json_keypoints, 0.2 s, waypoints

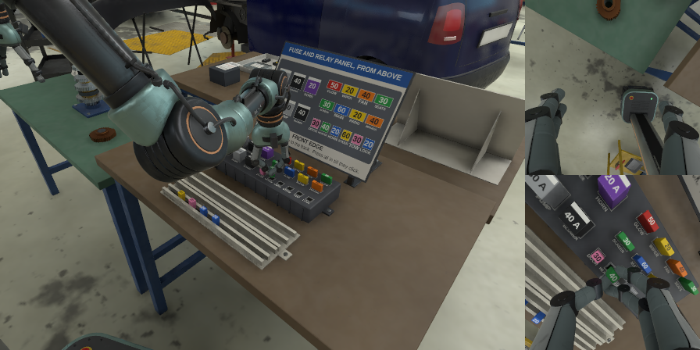R 459 -450 945, 12 -4 -99, 46 -88 9, 0, tips 0 -10 144, 12 11 148, -12 -6 140. L 514 360 1084, 0 0 -100, 0 -100 0, 126, tips 0 75 145, 12 -74 147, -12 -74 147. Base. Camera -226 -625 1442, 78 23 -59, 29 -96 1
{"right": {"points": [444.9, -445.8, 1064.4, 454.4, -441.7, 944.5, 463.6, -459.3, 946.3], "thumb": [0.0, -9.9, 143.6], "index": [11.5, 10.6, 147.6], "middle": [-11.5, -5.6, 140.1]}, "left": {"points": [514.8, 360.2, 1203.6, 514.5, 287.1, 1083.7, 514.5, 433.2, 1083.6], "thumb": [0.0, 75.1, 145.4], "index": [11.5, -74.1, 146.5], "middle": [-11.5, -74.1, 146.5]}, "base": [0.0, 0.0, 0.000]}

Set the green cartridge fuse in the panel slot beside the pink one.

{"right": {"points": [442.1, -443.3, 1061.0, 454.1, -440.5, 941.2, 463.4, -458.0, 943.4], "thumb": [0.0, 11.2, 132.4], "index": [11.5, -19.3, 130.7], "middle": [-11.5, -11.9, 136.3]}, "left": {"points": [514.4, 360.2, 1203.7, 514.3, 287.0, 1083.8, 514.3, 433.1, 1083.7]}, "base": [-0.1, -0.1, 0.000]}
